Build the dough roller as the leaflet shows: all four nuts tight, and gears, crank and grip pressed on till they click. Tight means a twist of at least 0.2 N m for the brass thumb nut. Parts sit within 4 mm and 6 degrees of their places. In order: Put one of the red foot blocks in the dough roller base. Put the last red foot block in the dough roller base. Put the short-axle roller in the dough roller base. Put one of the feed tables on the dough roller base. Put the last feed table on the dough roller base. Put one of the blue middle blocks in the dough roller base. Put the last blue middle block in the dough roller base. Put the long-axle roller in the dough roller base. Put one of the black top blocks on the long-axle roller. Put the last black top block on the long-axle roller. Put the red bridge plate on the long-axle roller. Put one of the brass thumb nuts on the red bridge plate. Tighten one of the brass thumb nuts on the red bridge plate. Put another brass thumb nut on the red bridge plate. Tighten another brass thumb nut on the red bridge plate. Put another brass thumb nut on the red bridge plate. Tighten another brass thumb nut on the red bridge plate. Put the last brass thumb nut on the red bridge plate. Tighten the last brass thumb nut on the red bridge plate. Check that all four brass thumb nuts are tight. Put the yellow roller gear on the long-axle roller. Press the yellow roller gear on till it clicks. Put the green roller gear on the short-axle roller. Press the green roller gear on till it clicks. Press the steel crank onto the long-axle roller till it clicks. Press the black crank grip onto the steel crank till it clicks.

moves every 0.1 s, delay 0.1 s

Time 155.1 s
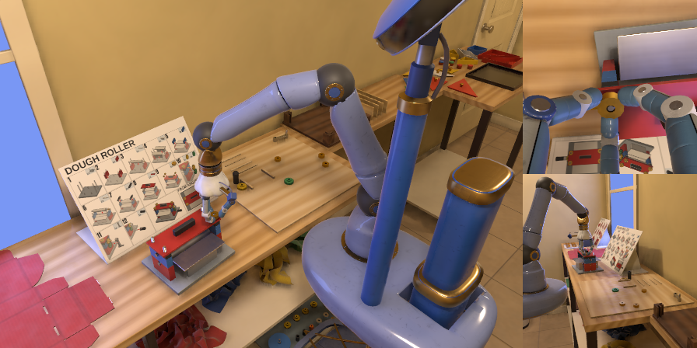C535 R465695472500600500400500491020t500483646i516508646m484509645e538597470

R499501500500556500500
R500500500500556500500
R500500500499557500500
R500501500499556501500e499500490
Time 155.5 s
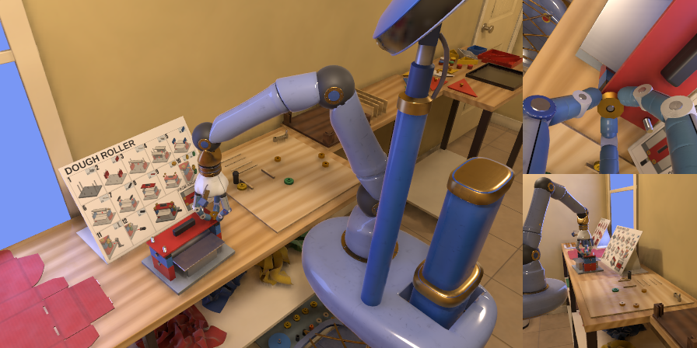C535 R464695472500600500427500568020t500482646i516508646m484508645e538598467

R500501500500557500500
R500500500500556500500
R500500501500557500500
R500500501500556500500
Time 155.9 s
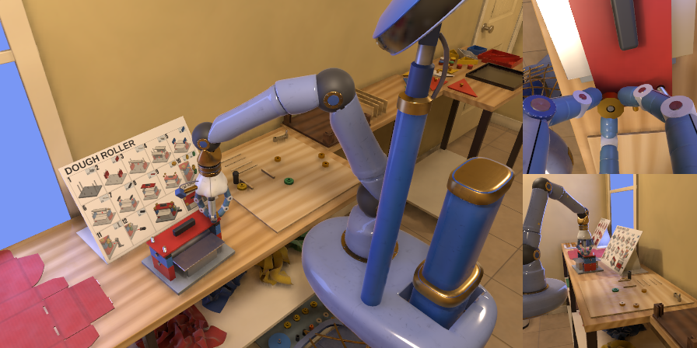C535 R464695472500600500502500600020t500482646i516508646m484509645e537598464

R500501500500556500500
R500501500500556500500
R500500500500556500500
R500501501500555500500
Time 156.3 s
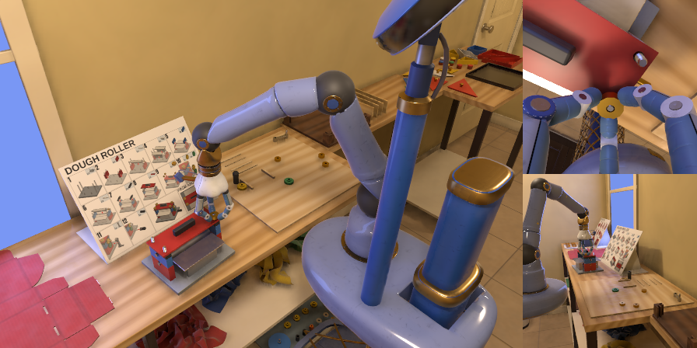C535 R464695472500600500575500566020t500482646i516508646m484508645e537598461

R500501501500545500500
R500500500500534500500
R500500500500519500500
R500500500500507500500t500507497i491497496m509495496
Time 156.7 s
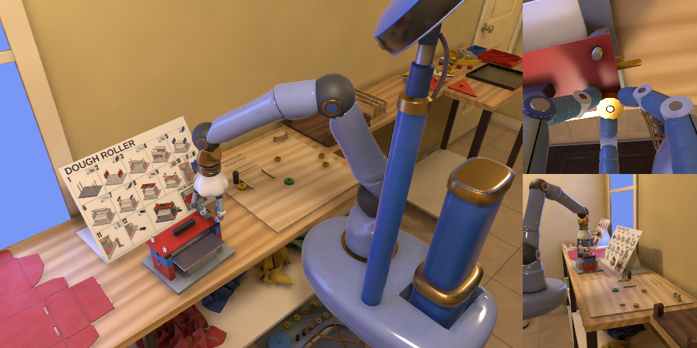C535 R464695473500600500600500504020t500482646i515508646m483508645e536598458

hold
hold
R500498500t500505498i493498497m506496497
R500495499500497500500t500502499i498499499m502499499
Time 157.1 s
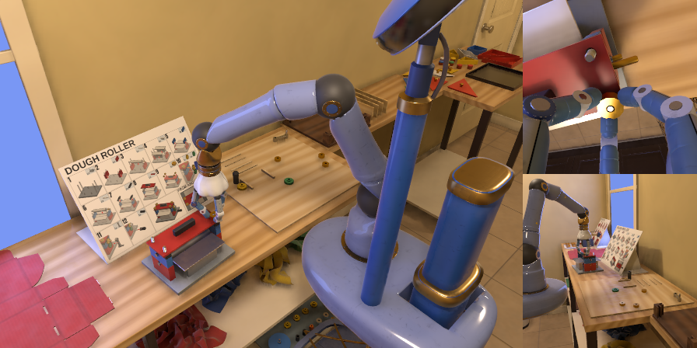C535 R464695473500600500600500498020t500482646i515509646m483509646e536598458

R500494499500487500500t500499500i501500500m499500500
R500494499500474500500t500499500i501500500m499501500
R500497500500460500500t500498500i501500500m499501500
R500499500500449500500t500497500i501501499m498502500
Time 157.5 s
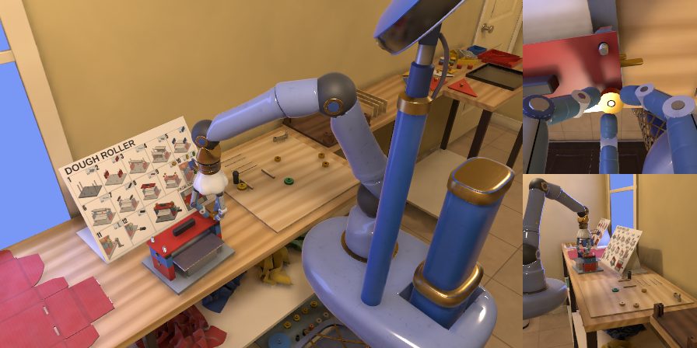C535 R464693472500600500597500525023t500481646i518510646m482509646e537598458

R500500500500445500500t500496500i503502499m496502500
R501500500500443500500m497501500
R501500500500444500500t500497500i503502500m498501500
R501500500500444500500i502501501m499501501
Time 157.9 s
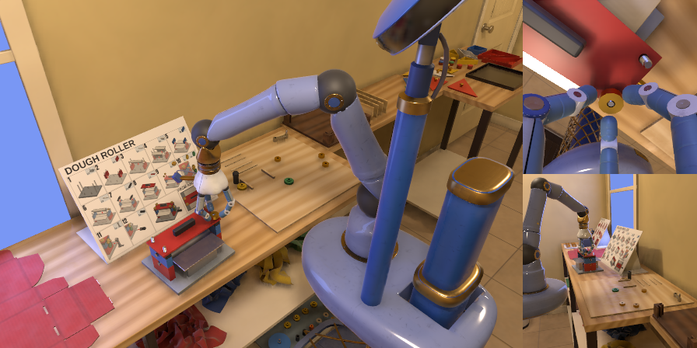C535 R464694472500600500548500588030t500477646i520511645m479511646e538598462

R501500500500444500500t500498501i502501501m499502501
R501500500500444500500
R500500500500444500500
R500500501500444500500t500499500
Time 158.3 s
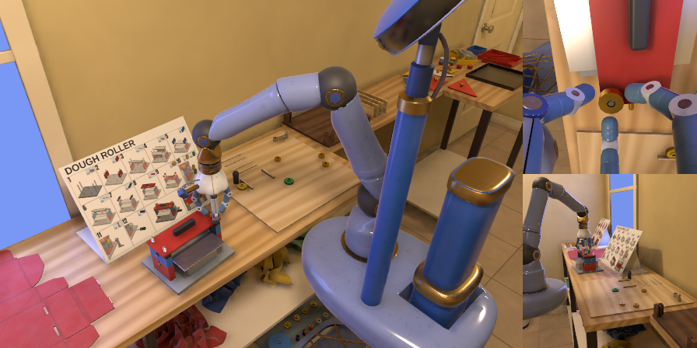C535 R464694472500600500467500594034t500475647i522512646m478513647e538597465

R500500501500444500500
R501500501500443500500
R501499500500443500500e501500503
R500499500500443500500
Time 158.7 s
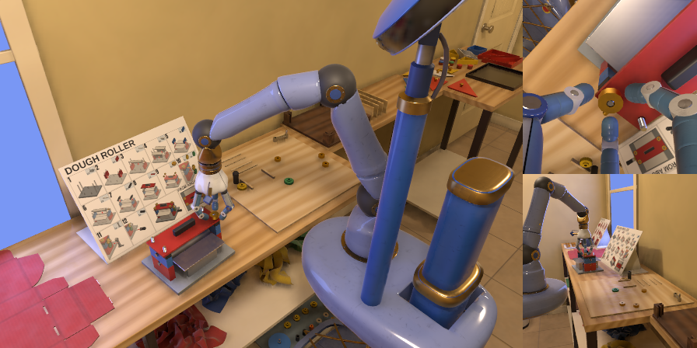C535 R464694472500600500408500539035t500474647i522512646m478513647e539597468

R500500500501444500500
R500500501501445500500
R500500501500444500500
R500500501500444500500
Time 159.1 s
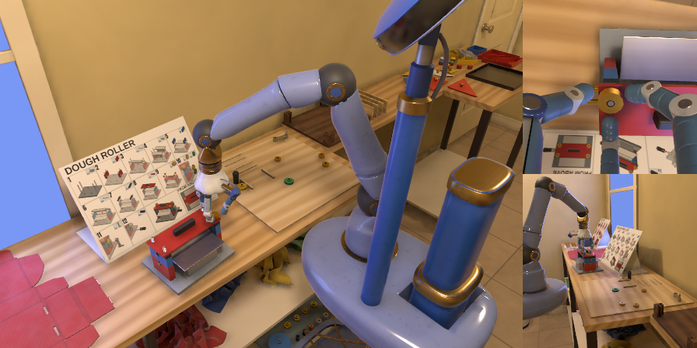C535 R464693473500600500409500458035t500474647i522513646m478513647e539597470

R499500500500443500500
R499500500501443500500
R500500500501443500500
R500500500500444500500
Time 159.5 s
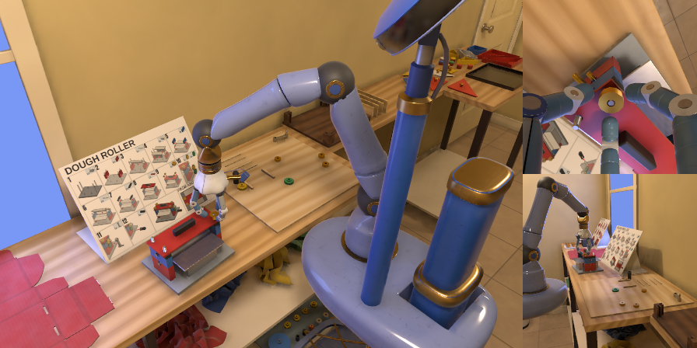C535 R464694473500600500471500404035t500474647i522513646m478513647e539597473

R500499500500444500500
R499499500501444500500
R500500500501444500500
R500501500500443500500
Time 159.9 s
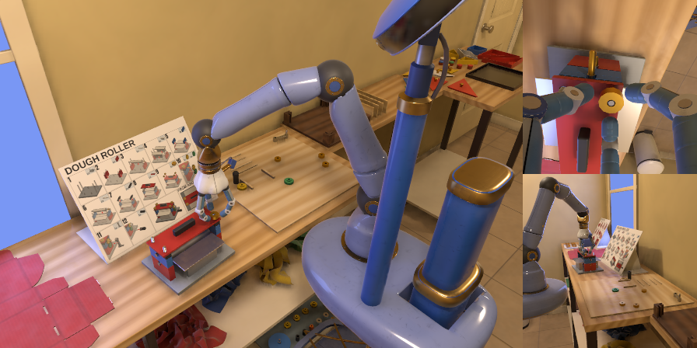C535 R464693473500600500551500414035t500474647i522513646m478513647e539598477

R500501499500443500500
R500502499500446500500t500503500i498499500m503498500
R500503499500454500500t500509500i493496500m507496500e499501505
R500504500500466500500t500507500i494497500m505497500
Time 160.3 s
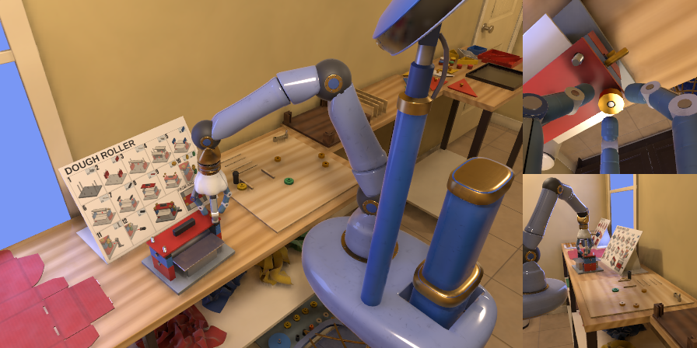C535 R464694472500600500598500478032t500476647i521512646m479512647e539599481

R500502500500482500500t500504498i494497498m506497497
R500501500500493500500t500506497i491495496m510494496
R500500500t500507497i491494496m509495496
Rt500504498i493496497m507496497
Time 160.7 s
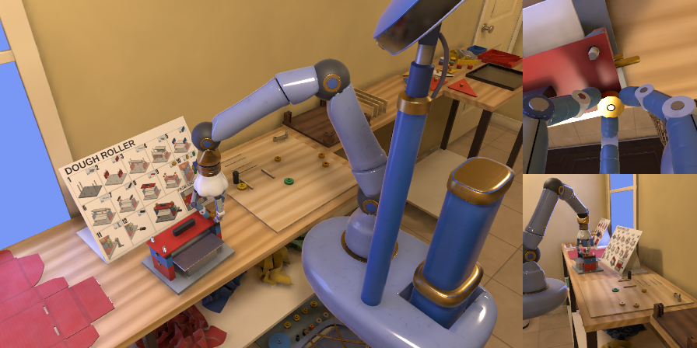C535 R464695472500600500600500503021t500482645i516510646m484509646e538599482

R500499500500503500500t500504499
R500499501500513500500
R500499501500526501500
R500500501500541501500
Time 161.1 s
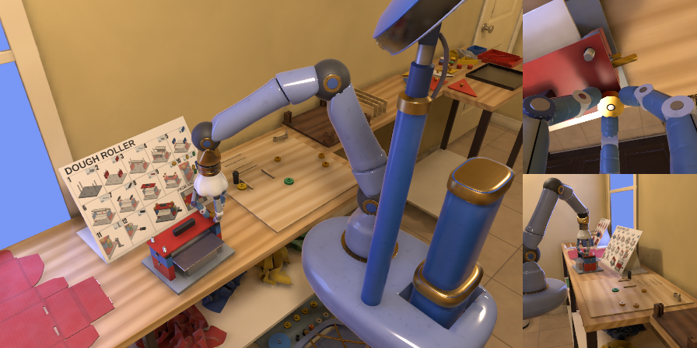C535 R464695472500600500599500490021t500482646i517509646m484509646e538599482

R500500501500552500500
R500499501500556500500t500505498i491495496m508495496
R500499500500556500500t500506497m509494495
R501500500499556500500i490494495m510494495
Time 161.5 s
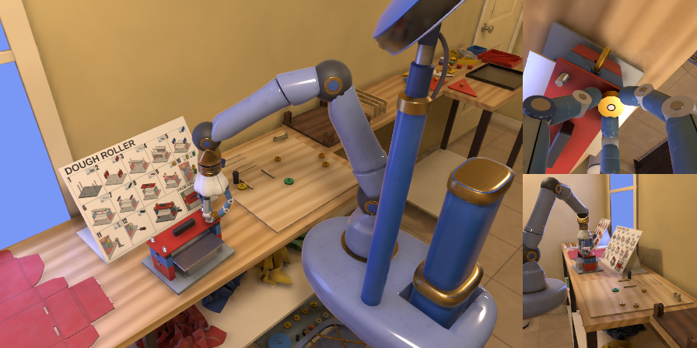C535 R464695473500600500565500424020t500482646i517509646m484509646e538598478

R501500501499556500500
R501499501500557500500i489495495
R501499500500557500500
R501499500499557500500
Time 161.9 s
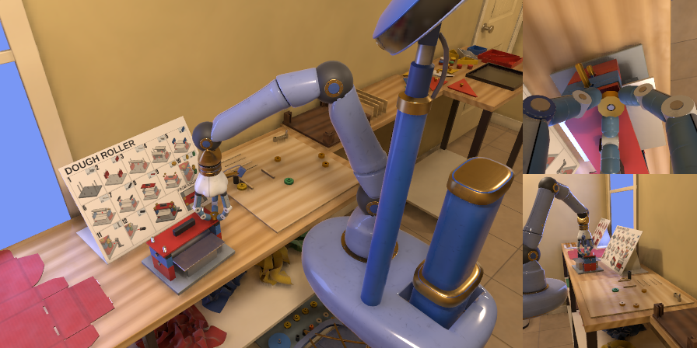C535 R464695473500600500488500401020t500482646i517508646m485509646e538598475

R501499500499557500500
R500499500500556500500
R501499500500555500500
R501499500499555500500
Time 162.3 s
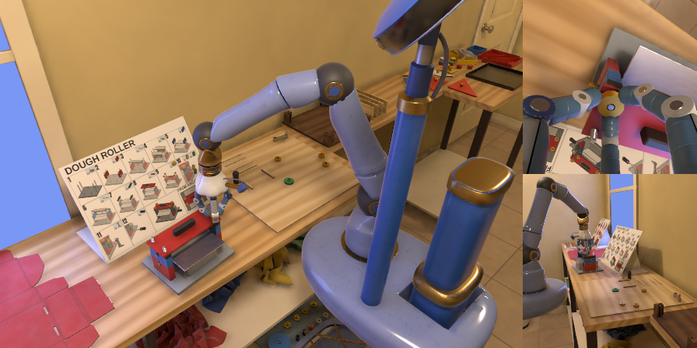C535 R464695473500600500418500443020t500482646i517508646m485509646e538597472

R500499499499557500500
R500499499500556500500
R500499499500557500500i489496495m509493495
R500499499500557500500e500500490
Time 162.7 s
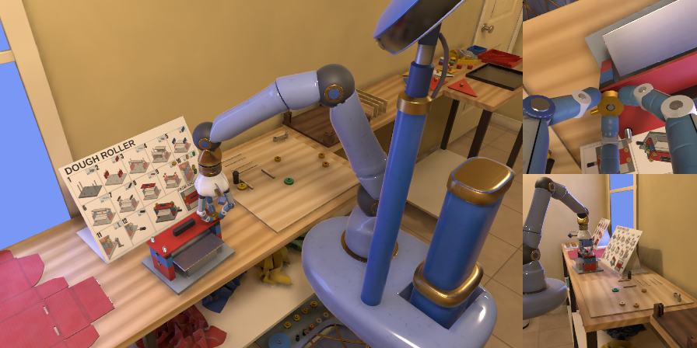C535 R464695473500600500401500511020t500482646i516508646m485509646e538597469

R500499500500556500500
R500499499500556501500
R500499499499557501500
R500499500499557500500
